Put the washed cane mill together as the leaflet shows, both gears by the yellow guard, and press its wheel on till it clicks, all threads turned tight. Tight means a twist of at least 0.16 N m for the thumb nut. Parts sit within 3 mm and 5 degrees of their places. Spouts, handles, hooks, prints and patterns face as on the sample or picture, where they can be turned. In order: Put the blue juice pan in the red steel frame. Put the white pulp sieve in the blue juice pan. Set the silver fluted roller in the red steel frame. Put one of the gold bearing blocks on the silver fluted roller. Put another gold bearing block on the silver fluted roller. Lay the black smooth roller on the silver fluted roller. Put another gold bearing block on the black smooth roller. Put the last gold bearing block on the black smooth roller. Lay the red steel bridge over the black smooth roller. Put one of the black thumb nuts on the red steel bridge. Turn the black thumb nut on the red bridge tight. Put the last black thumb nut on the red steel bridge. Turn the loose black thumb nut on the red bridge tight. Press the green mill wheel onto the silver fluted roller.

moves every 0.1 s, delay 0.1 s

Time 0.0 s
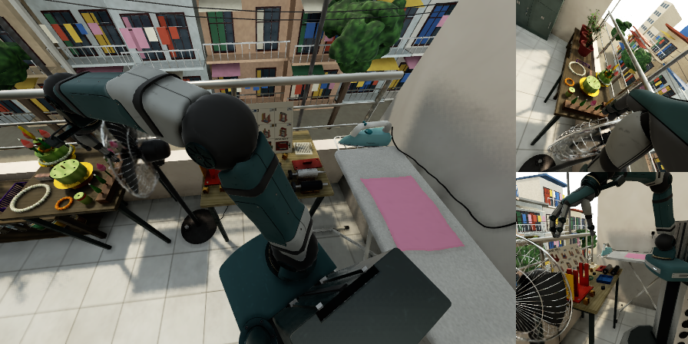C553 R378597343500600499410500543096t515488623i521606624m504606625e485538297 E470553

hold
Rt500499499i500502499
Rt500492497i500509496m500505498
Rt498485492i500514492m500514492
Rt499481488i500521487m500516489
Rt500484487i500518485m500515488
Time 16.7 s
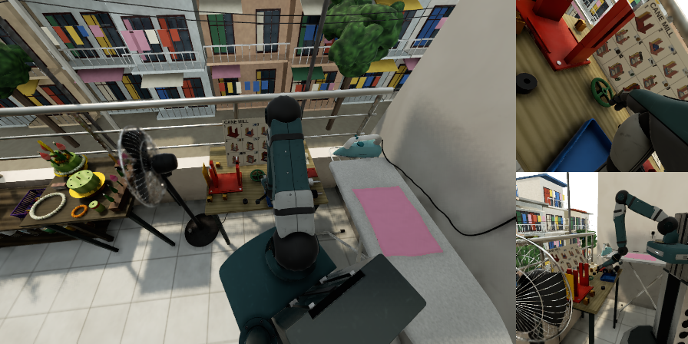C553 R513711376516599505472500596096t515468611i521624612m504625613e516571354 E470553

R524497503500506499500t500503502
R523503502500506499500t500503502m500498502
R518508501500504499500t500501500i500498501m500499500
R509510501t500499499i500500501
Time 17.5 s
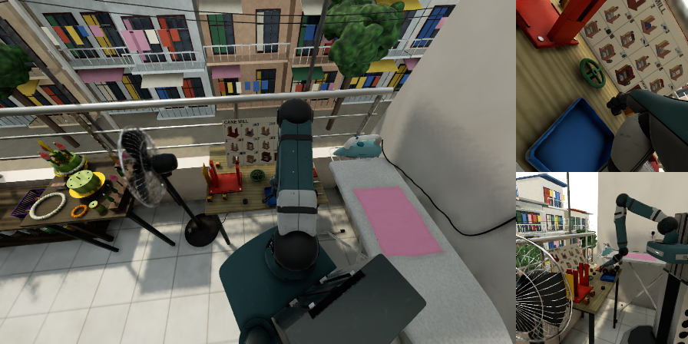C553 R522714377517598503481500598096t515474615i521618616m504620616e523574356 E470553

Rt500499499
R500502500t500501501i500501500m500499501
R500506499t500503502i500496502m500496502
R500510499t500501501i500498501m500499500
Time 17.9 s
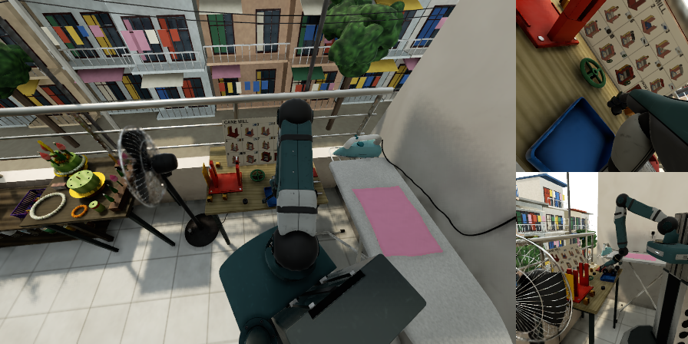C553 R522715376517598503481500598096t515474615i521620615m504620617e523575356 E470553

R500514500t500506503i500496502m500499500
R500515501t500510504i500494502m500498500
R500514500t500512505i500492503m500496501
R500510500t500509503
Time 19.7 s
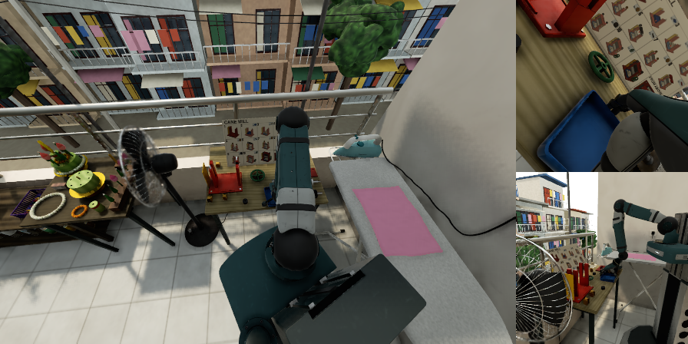C553 R522723377516599503482500598096t515480619i521616618m504617619e523583360 E470553

R496500504499510508500i500498500
R495500506499513510500m500499500
R495500506500514511500
R496500505500512509500
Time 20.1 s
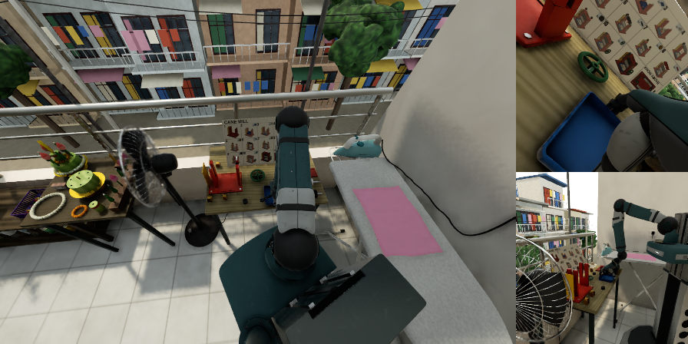C553 R520723379502600500500500600096t515480619i521615618m504616619e523582359 E470553

R497500503500509507500
R498500502500505504500
R499500501500502502500
hold
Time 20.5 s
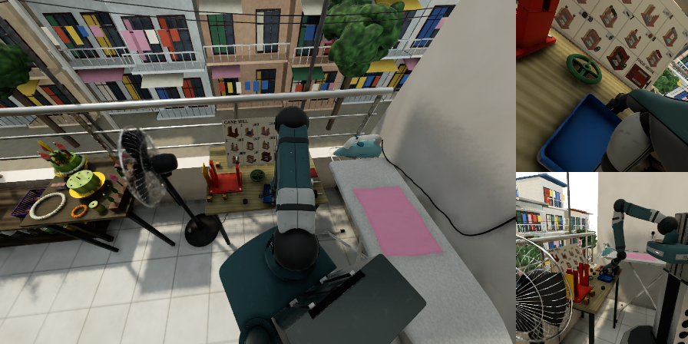C553 R518723380495600500509500600096t515480619i521615618m504616619e522582360 E470553

hold
Rt501503501i500499501
Rt501508503i500496502m500498501
Rt501513504i500492503m500496501
Rt500513503i500491503m500496501
Rt500512503
hold
R500499500
R500495500
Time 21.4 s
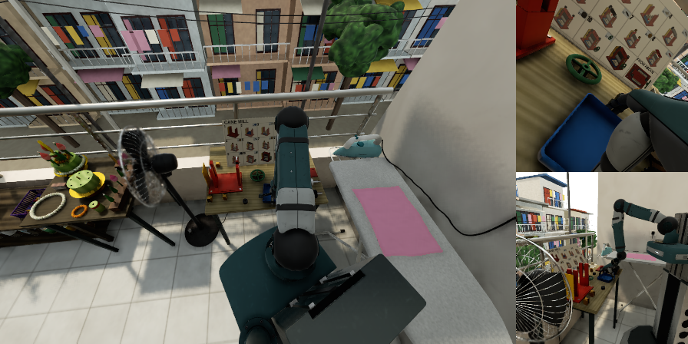C553 R518723380495600500509500600096t515484619i521614619m504614620e522582359 E470553

R500489500
R500481500
R500474500
R500468501
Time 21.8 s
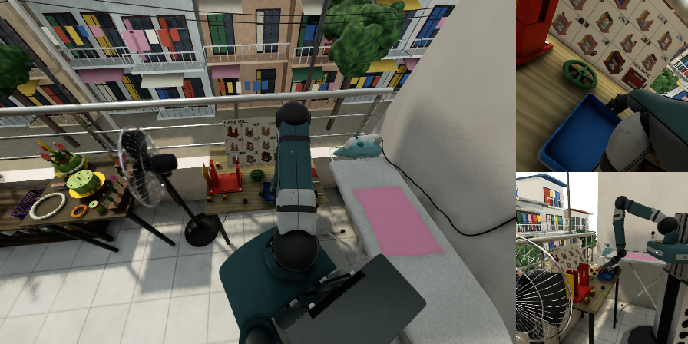C553 R518715379495600500509500600096t515484620i521614619m504614620e522574356 E470553

R500464502
R500457503
R499450503
R493448502500498500500
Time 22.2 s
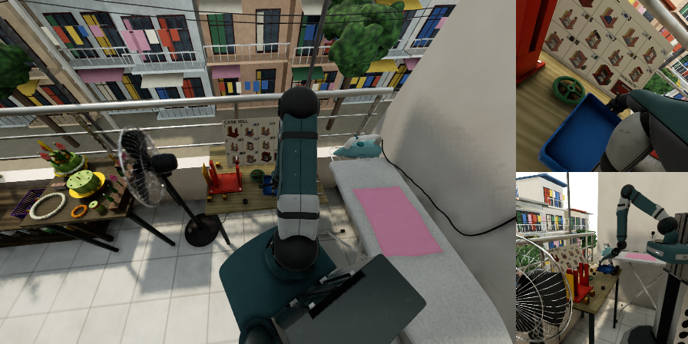C553 R518696381495600500509500600096t515484620i521614619m504614620e522556343 E470553

R485450500500496500500
R472460496500492500500
R461470492500489500500
R453483489500486500500
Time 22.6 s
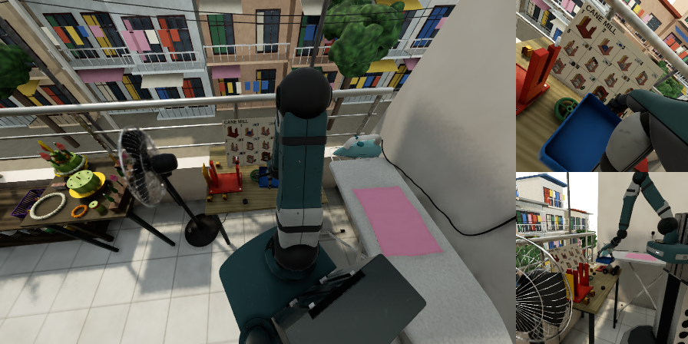C553 R507678379495600500497500600096t515484620i521614619m504614620e516542325 E470553

R447493488500485500500
R445499488499485501500
R445501487499485501500
R444501486500484501500
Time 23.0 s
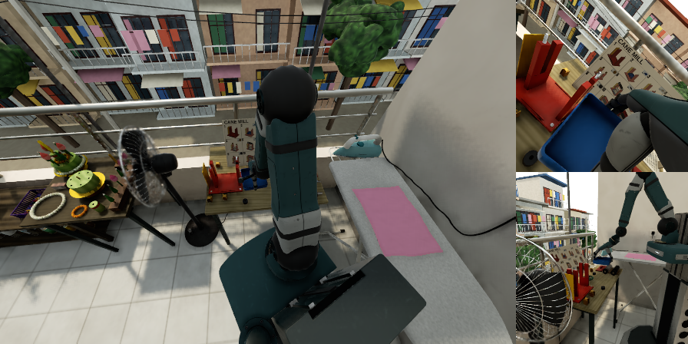C553 R486676374496600499475500597096t515484620i521614619m504614620e507540321 E470553

R444501485500484501500
R445501483500485501500t499510503i499491504m500496501
R446501480500485501500
R449500474500485501500
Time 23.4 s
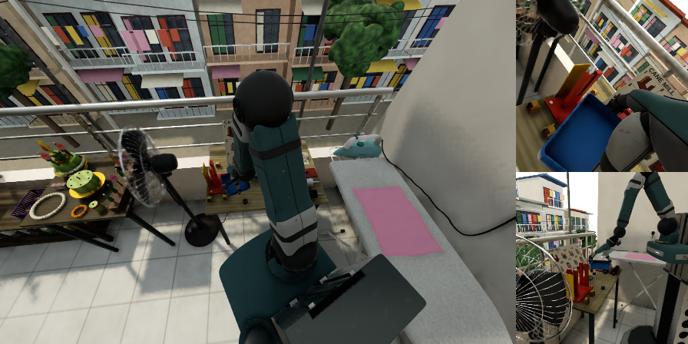C553 R463677367496600498454500589096t515483620i521614619m504614620e497541318 E470553

R453500467500485501500
R459501461500485501500
R464501456499485500500
R468500452499485500500
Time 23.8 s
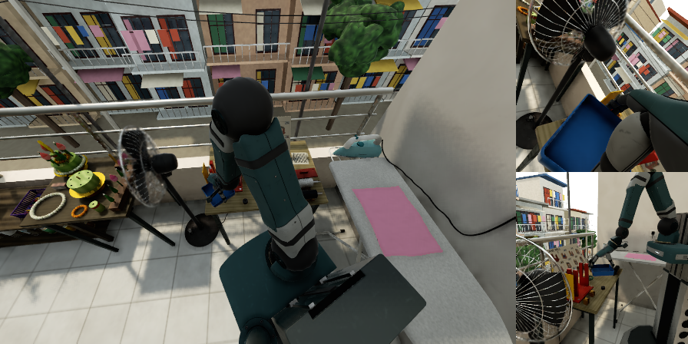C553 R446677351497600497435500576096t514483620i521614619m504614620e490541312 E470553

R472500450500485501500
R474501449500485501500
R473501449499485501500
R473501448499485500500
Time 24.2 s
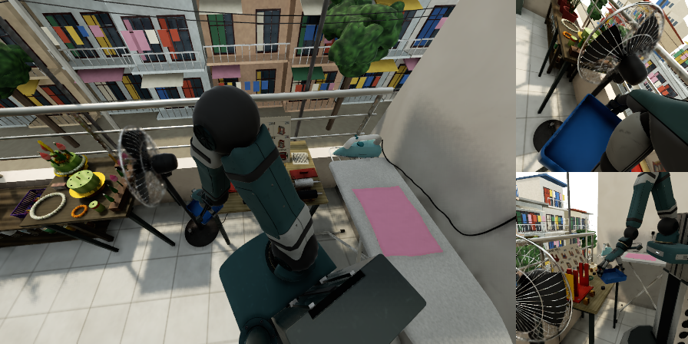C553 R435676331497600496420500560096t514483620i521614619m504614620e485540304 E470553

R474501448499484500500
R475501448499484501500
R475500448499485501500
R475500448499485501500
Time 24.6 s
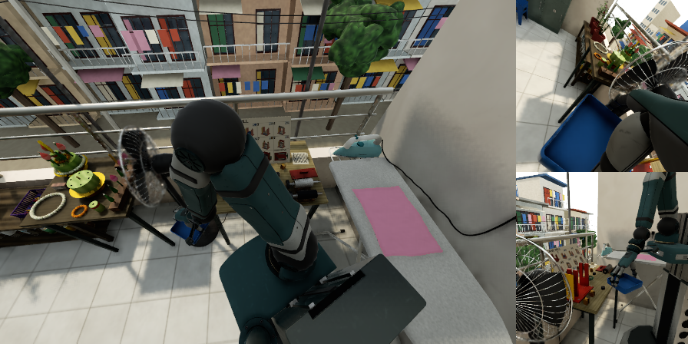C553 R425676310498600496408500540096t514483620i521614619m504614620e480540295 E470553

R476501448499485500500
R480503446499485500500
R486504444499485500500
R493506444499485501500
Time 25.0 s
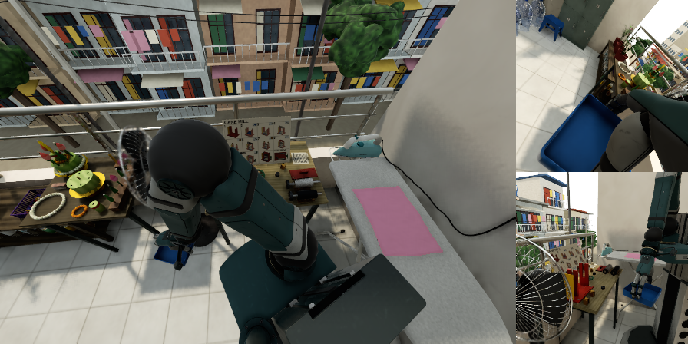C553 R417677288500600495402501518096t514483620i521614619m504614620e476541285 E470553

R501508444499485501500
R510510444499485500500t501511503
R517511446499486500500
R521512448499486500500
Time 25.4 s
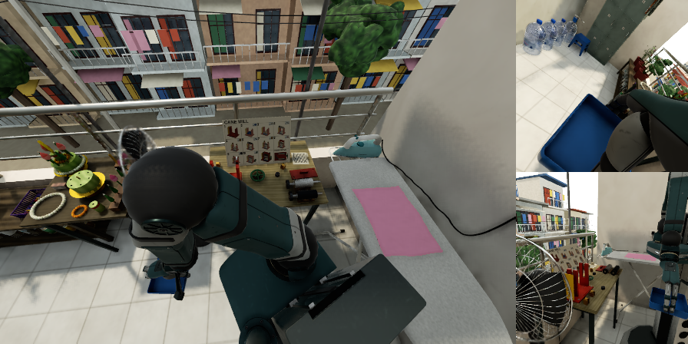C553 R421681265500600495400500496096t515483620i521614619m504614620e473543275 E470553

R523512449499485500500
R523512449499485500500
R524513449499485500500
R525513449499484500500
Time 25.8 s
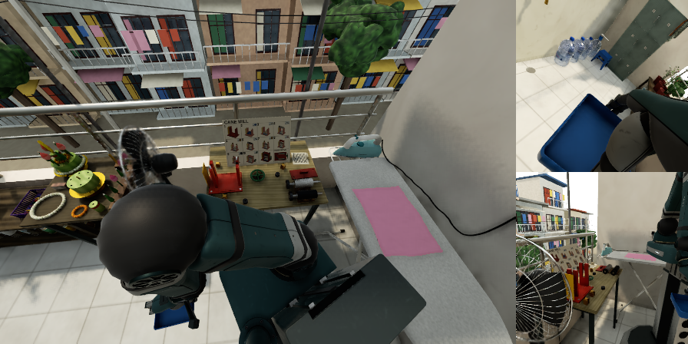C553 R430686245501600495403500474096t515483620i521614619m504614620e471547263 E470553

R525513450499484500500
R522511454499486500500
R519510461499488500500
R514507471499492500500
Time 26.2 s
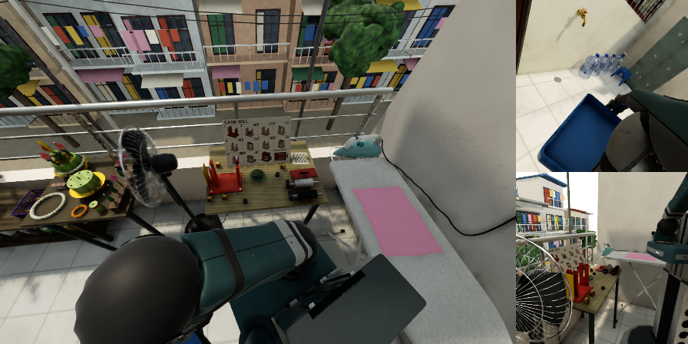C553 R439690226502600495411500455096t515483620i521614619m504614620e471551251 E470553

R510505482499495500500
R505502491
hold
R501500499
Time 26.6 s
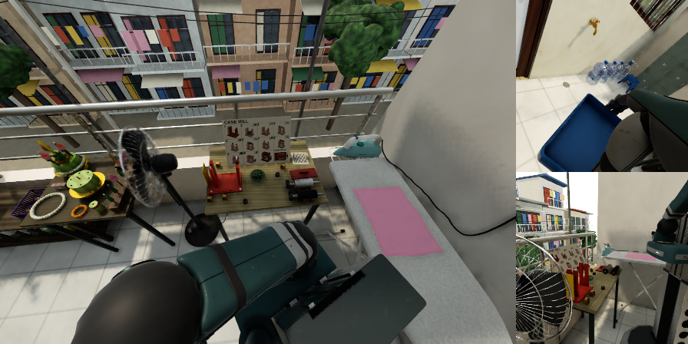C553 R442691222502600494413499451096t515483620i521614619m504614620e472552248 E470553

hold
hold
B500500497
B500500492
B500500487
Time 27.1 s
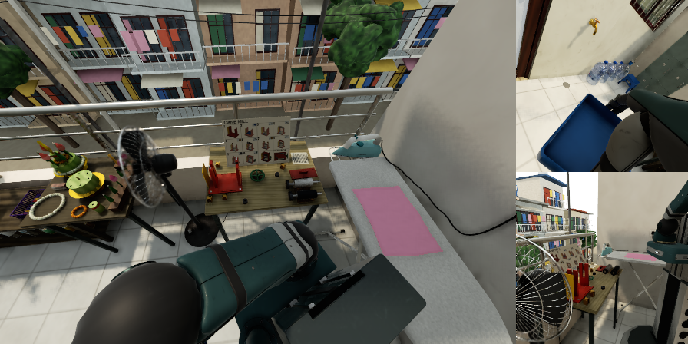C553 R442692222502600494413499451096t515483620i521614619m504614620e472552248 E470553

B500500481
B500500476
B500500470
B500500466
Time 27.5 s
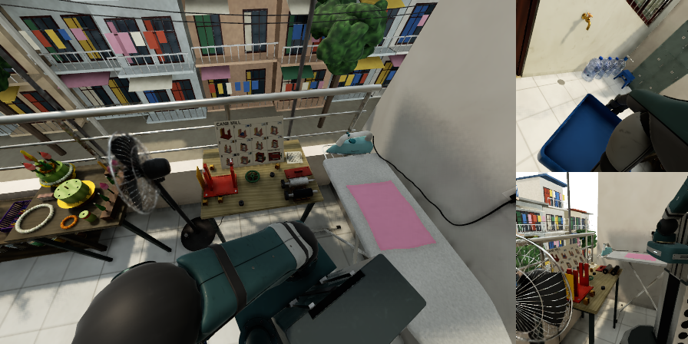C553 R442692222502600494413499451096t515483620i521614619m504614620e472552248 E470553

B500500461
R500500501 B500500456
B500500451
B500500447
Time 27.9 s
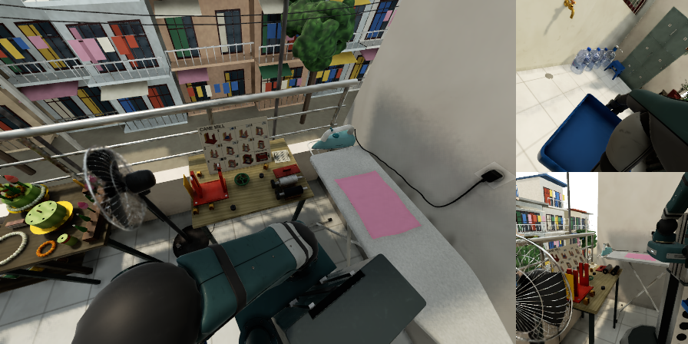C553 R442692222502600494413499451096t515483620i521614619m504614620e472552248 E470553

B500500443
B500500439
B500500435
B500500432
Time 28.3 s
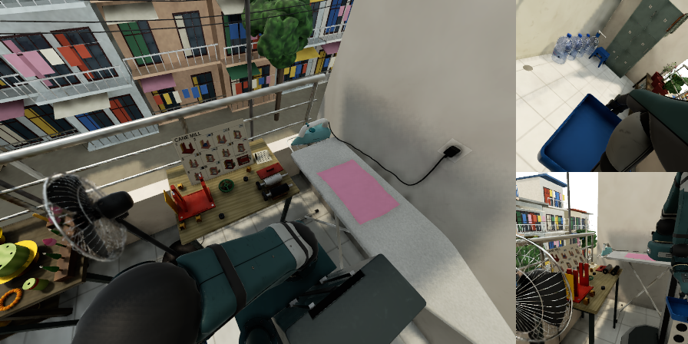C553 R442692222502600494413499451096t515483620i521614619m504614620e472552248 E470553

Rt499510503i500492503 B500500428
B500500426
R500499501 B500500423
B500500421
